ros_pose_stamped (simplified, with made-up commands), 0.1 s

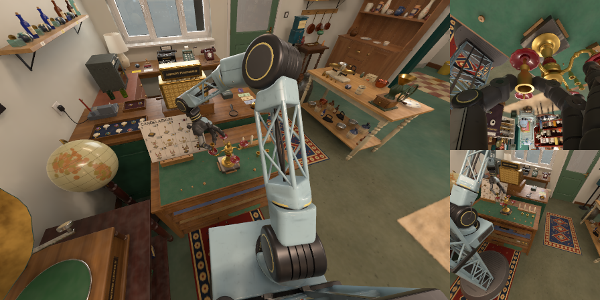R 630 186 262, -23 -36 -90, 82 -57 2, 21, tips 0 -24 175, 30 97 176, 0 20 177, -30 96 176. Base. Head -8 49. Camera 18 193 909, 65 -9 -75, -14 -99 0
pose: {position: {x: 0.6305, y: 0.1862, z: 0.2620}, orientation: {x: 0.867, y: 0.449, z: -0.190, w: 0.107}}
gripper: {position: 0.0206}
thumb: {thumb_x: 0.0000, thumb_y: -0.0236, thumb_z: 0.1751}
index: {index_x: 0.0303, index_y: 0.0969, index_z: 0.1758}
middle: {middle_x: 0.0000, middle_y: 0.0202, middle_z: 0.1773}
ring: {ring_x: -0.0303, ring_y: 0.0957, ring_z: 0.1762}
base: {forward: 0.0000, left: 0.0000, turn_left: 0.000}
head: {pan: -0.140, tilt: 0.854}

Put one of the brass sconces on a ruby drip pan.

pose: {position: {x: 0.6309, y: 0.1863, z: 0.2570}, orientation: {x: 0.866, y: 0.451, z: -0.190, w: 0.108}}
gripper: {position: 0.0059}
thumb: {thumb_x: 0.0000, thumb_y: -0.0101, thumb_z: 0.1708}
index: {index_x: 0.0303, index_y: 0.0966, index_z: 0.1760}
middle: {middle_x: 0.0000, middle_y: 0.0003, middle_z: 0.1695}
ring: {ring_x: -0.0303, ring_y: 0.0957, ring_z: 0.1763}
head: {pan: -0.142, tilt: 0.854}
